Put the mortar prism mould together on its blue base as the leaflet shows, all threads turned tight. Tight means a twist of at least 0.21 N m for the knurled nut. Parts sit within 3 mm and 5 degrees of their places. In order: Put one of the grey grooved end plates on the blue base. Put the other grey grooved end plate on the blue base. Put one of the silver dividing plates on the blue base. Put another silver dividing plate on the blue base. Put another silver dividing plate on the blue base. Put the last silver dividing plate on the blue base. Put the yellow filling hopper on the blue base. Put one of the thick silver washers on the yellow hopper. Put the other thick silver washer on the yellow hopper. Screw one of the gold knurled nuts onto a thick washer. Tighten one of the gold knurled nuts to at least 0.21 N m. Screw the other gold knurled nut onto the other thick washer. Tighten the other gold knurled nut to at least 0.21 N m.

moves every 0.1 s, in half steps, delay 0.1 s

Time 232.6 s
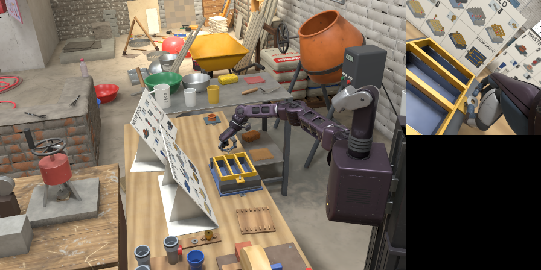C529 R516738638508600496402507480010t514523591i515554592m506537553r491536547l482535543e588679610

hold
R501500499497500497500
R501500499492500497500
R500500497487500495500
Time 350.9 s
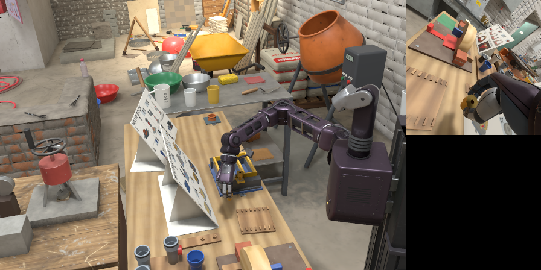C529 R512727546500600500471500404022t513521604i520556605m506557605r492535547l482535543e572674602

R497498538500486500500
R499498517
R501500504503498500500
R501498499
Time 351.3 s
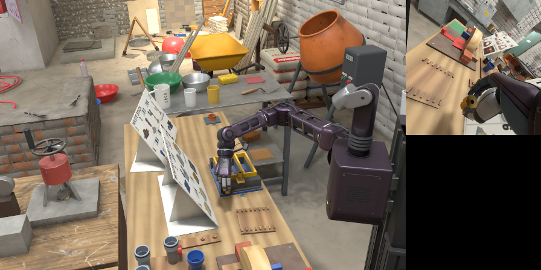C529 R511727555500600499481499402022t513521604i520556605m506556605r492535547l482535543e573675603

hold
B500499500
B504494496
B510484489
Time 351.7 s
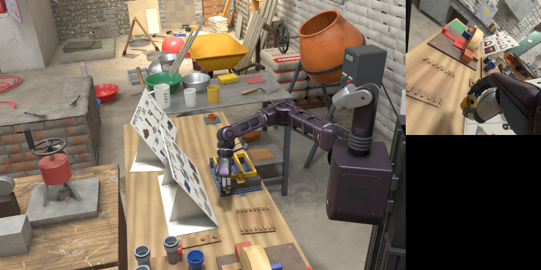C529 R511727555500600501482500402022t513521604i520556605m506556605r492535547l482535543e573675603

B518472481
B525461474
B530453468
B533448464
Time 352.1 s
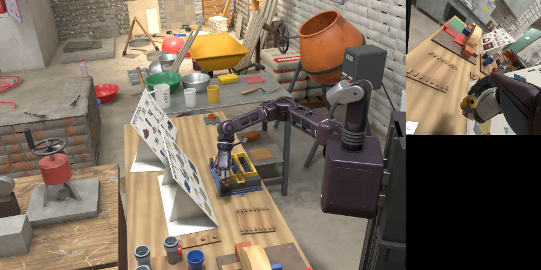C529 R511727571500600501477501403022t513521604i520556605m506557605r492535547l482535543e575675616

B535445462
B535445462
B533446464
B529452468
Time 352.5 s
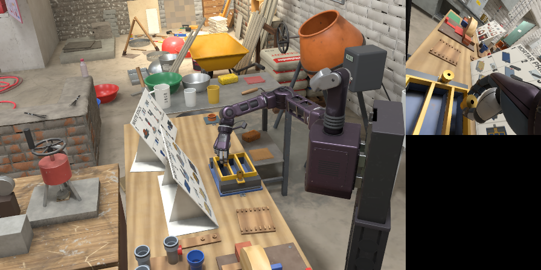C529 R512727608500600500467500406022t513521604i520556605m506556605r492535547l482535543e580675646

R502496494500500500500 B524461473
B519471479
B512482488
hold
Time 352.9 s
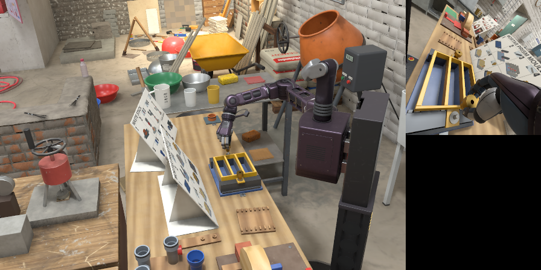C529 R516728636500600500459500409022t513521604i520556605m506556605r492535547l482535543e587675667

hold
hold
hold
hold
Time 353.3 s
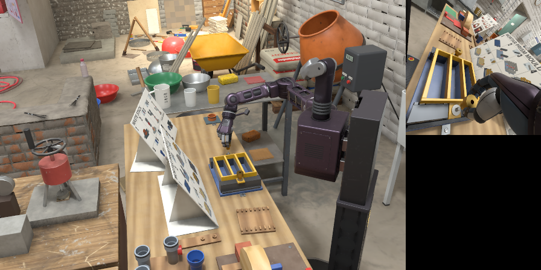C529 R516727637500600500459500409022t513521604i520556605m506556605r492535547l482535543e587675670

hold
hold
hold
R501500498
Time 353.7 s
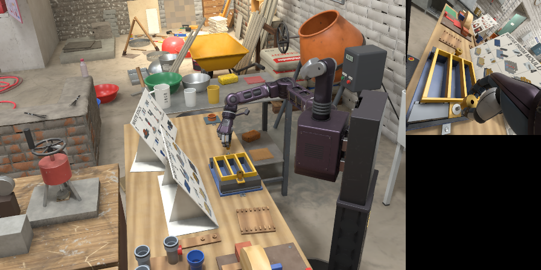C529 R516727638500600500459500409022t513521604i520556605m506556605r492535547l482535543e587675670

R501504498
R501508498499500502500
R501510498499500504500
R503510499499498504500
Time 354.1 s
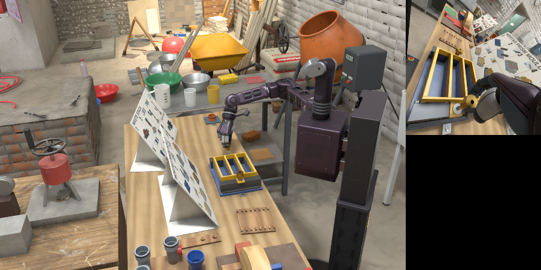C529 R516729638499600500459499409022t513521604i520556605m506556605r492535547l482535543e588676670

R504510498t504524492i498490497r499501500
R502510497499500502500
R499510497
R501508498
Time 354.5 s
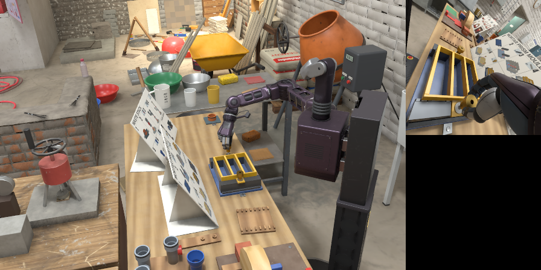C529 R516731638498600499459498409022t515521605i519556605m506556605r491536547l482535543e588677670

R502506497
R502504497
R501504498t501524492m499489496
R500504500
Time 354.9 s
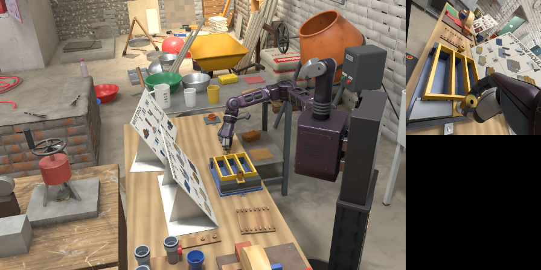C529 R516733638497600499459498409022t515521605i519556605m505556605r491536547l482535543e589678670

R499504497
R499504497
R501504496
R499504497t500524492
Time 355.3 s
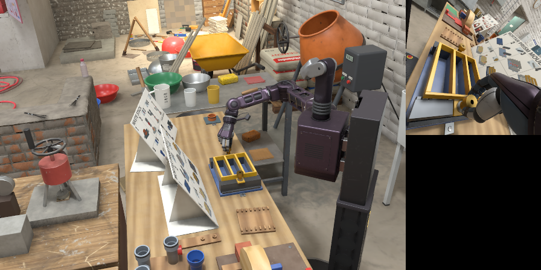C529 R516734639497600499459498409022t515521605i519556605m505556605r491536547l482535543e588678670

R499504497
R499504497
R499498497
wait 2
R499500497
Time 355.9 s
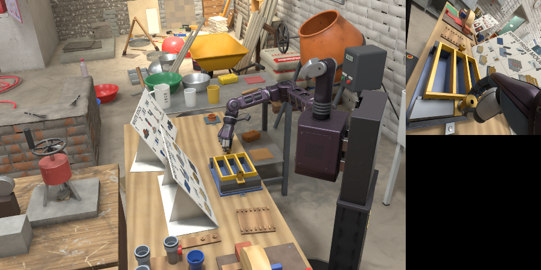C529 R516734638497600499459498409022t514521605i519556605m505556606r491536547l482535543e588679670

Rt499524492
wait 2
R499500497500526500500
R497500498501568498500
R496500499502592497500
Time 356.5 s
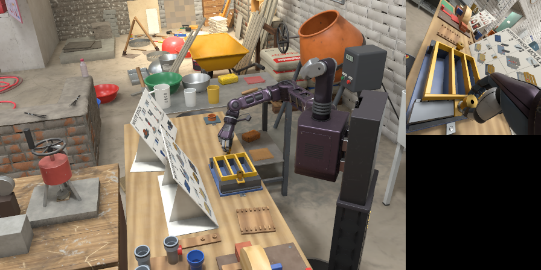C529 R516734638498600500449499414022t513521604i519556605m505556606r491536547l482535543e589679670

R497500501501594498500e530460505
R497500501498588499500
R497502501498584499500e515486503
R497502501498584499500
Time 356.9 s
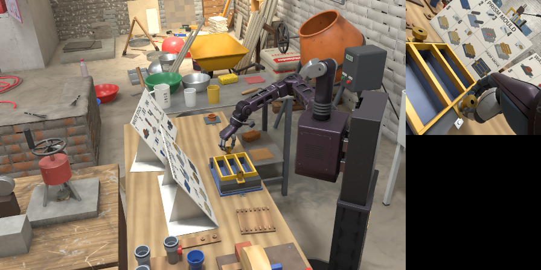C529 R516734638500600501408500460022t513521604i519556605m505556606r491536547l482535543e596672672

R499502502500590500500
R499500502500600500500
R499500502500610500500
R499500502500612500500e423492475
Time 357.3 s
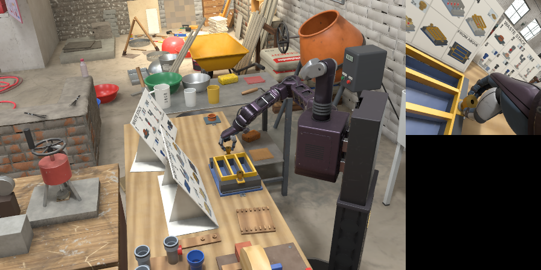C529 R516734638501600500403501523022t512521604i519556605m505556606r491536547l482535543e594674671

R500502500500614500500e401450461
R500502500501612498500e383398435
R502500501501614498500e382382413
R505500503503614499500e396400403
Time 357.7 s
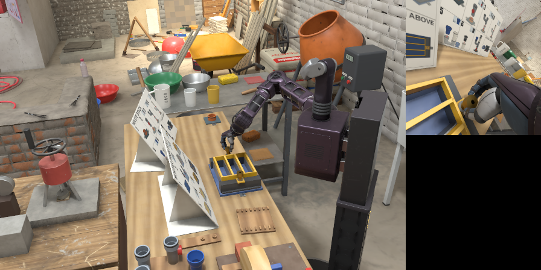C529 R516734638500600499446501584022t511521604i519556605m505557606r491536547l482535543e576665664

R505500503503614499500e412428401
R506500502501612498500e425448403
R504500501500596500500e447474427
R504500501500558500500
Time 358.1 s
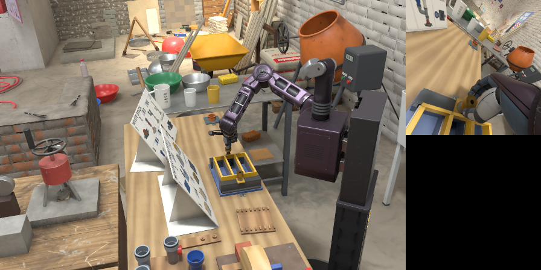C529 R516734639500600500521500598022t512521605i519555605m505556606r491536547l482535543e557649644

R506500499
hold
hold
R505502518498490499500t501515496i499495499m500493498e508490506
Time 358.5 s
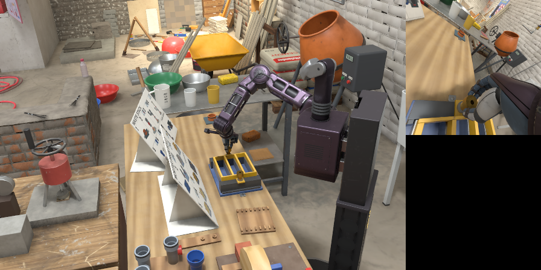C529 R516734639500600501537499593022t512520605i519555605m505556606r491536547l482535543e554648639

R506502535498480499500t500503500i500499500m500499500e516488513
R499502538500474500500t501500500i500503500m500503500
R490504534500474500500t501504499i501507501m500508501
R487504530499474502500t502506499i500510500m500511500r500499501l500499501
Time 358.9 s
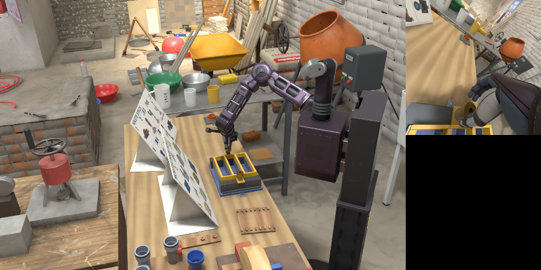C529 R515734644500600500523499597041t511503605i519556605m505557605r491536547l482535543e556646641

R493504529497474501500t501505499i500513501m500514500r500500503l500500502
R504504527498474499500t499507500i500511501r500498505l500499503
R513502520500474500500t496507499r500499503
R519502510500474500500t494507500l501498504
